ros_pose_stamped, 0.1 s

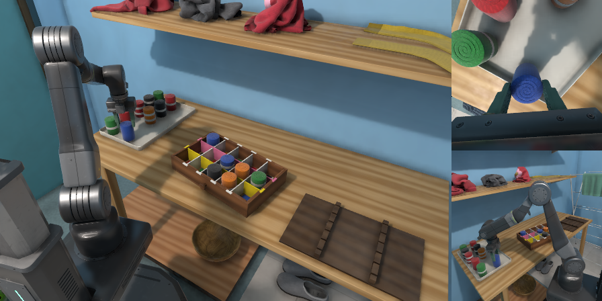R 529 137 87, 0 0 -100, 34 -94 0, 51. Base. Camera -441 -540 768, 78 19 -60, 24 -97 1
pose: {position: {x: 0.5291, y: 0.1370, z: 0.0872}, orientation: {x: 0.985, y: 0.174, z: 0.000, w: 0.001}}
gripper: {position: 0.0508}
base: {forward: 0.0000, left: 0.0000, turn_left: 0.000}

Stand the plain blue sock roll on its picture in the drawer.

pose: {position: {x: 0.5217, y: 0.1196, z: 0.1152}, orientation: {x: 0.985, y: 0.174, z: 0.000, w: 0.001}}
gripper: {position: 0.0355}
base: {forward: 0.0000, left: -0.0001, turn_left: 0.000}
